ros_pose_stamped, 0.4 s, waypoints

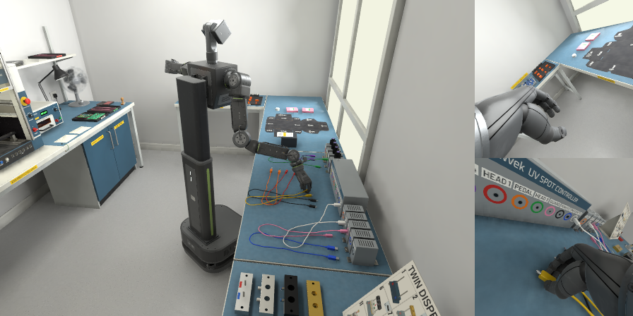R 152 -643 812, 8 -2 -100, -24 -97 0, 7, tips 12 29 104, 20 48 105, 5 49 105, -8 34 53, -18 33 48. L 421 380 1102, 4 -8 -100, -89 -46 1, 25, tips 13 -21 105, 20 -59 106, 5 -59 105, -8 -33 55, -18 -32 50. Base. Camera -994 -1365 1698, 59 66 -46, 74 -67 -1
right_pose: {position: {x: 0.1517, y: -0.6433, z: 0.8124}, orientation: {x: 0.992, y: -0.122, z: 0.042, w: 0.005}}
right_gripper: {position: 0.0069}
right_thumb: {thumb_x: 0.0125, thumb_y: 0.0289, thumb_z: 0.1039}
right_index: {index_x: 0.0202, index_y: 0.0478, index_z: 0.1054}
right_middle: {middle_x: 0.0053, middle_y: 0.0491, middle_z: 0.1048}
right_ring: {ring_x: -0.0082, ring_y: 0.0338, ring_z: 0.0531}
right_little: {little_x: -0.0178, little_y: 0.0329, little_z: 0.0482}
left_pose: {position: {x: 0.4211, y: 0.3802, z: 1.1016}, orientation: {x: 0.853, y: -0.520, z: 0.036, w: 0.025}}
left_gripper: {position: 0.0251}
left_thumb: {thumb_x: 0.0128, thumb_y: -0.0208, thumb_z: 0.1049}
left_index: {index_x: 0.0203, index_y: -0.0586, index_z: 0.1055}
left_middle: {middle_x: 0.0051, middle_y: -0.0586, middle_z: 0.1051}
left_ring: {ring_x: -0.0084, ring_y: -0.0334, ring_z: 0.0553}
left_little: {little_x: -0.0180, little_y: -0.0324, little_z: 0.0503}
base: {forward: 0.0000, left: 0.0000, turn_left: 0.000}

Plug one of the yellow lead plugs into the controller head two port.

right_pose: {position: {x: 0.1516, y: -0.6432, z: 0.8117}, orientation: {x: 0.992, y: -0.122, z: 0.042, w: 0.004}}
right_gripper: {position: 0.0000}
right_thumb: {thumb_x: 0.0152, thumb_y: 0.0481, thumb_z: 0.0963}
right_index: {index_x: 0.0180, index_y: 0.0371, index_z: 0.1013}
right_middle: {middle_x: 0.0047, middle_y: 0.0406, middle_z: 0.1006}
right_ring: {ring_x: -0.0081, ring_y: 0.0337, ring_z: 0.0486}
right_little: {little_x: -0.0174, little_y: 0.0336, little_z: 0.0437}
left_pose: {position: {x: 0.4211, y: 0.3801, z: 1.1017}, orientation: {x: 0.853, y: -0.520, z: 0.036, w: 0.025}}
